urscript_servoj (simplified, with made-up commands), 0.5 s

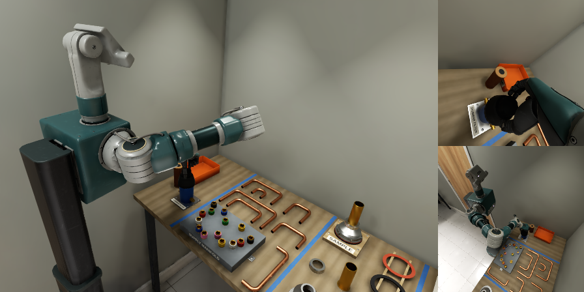R joints 102 28 -127 119 -139 45 -97, 462 24 1009, -2 -1 -100, 83 56 -3, 57, tips 15 11 124, 23 83 126, 6 82 125, -10 40 66, -22 39 60. Torso joints 829. Base. Camera -329 -690 1711, 73 50 -47, 59 -81 5
servoj([1.7767, 0.4906, -2.2141, 2.0813, -2.4311, 0.7800, -1.6865])
rq_move(105)
set_thumb([0.015, 0.011, 0.124])
set_index([0.023, 0.083, 0.126])
set_middle([0.006, 0.082, 0.125])
set_ring([-0.010, 0.040, 0.066])
set_little([-0.022, 0.039, 0.060])
set_torso([0.829])
set_base([0.000, 0.000, 0.0000])

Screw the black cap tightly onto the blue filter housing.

servoj([1.7659, 0.5311, -2.2065, 2.0529, -2.3862, 0.6511, -1.8907])
rq_move(104)
set_little([-0.021, 0.039, 0.059])
set_base([0.000, 0.000, -0.0001])
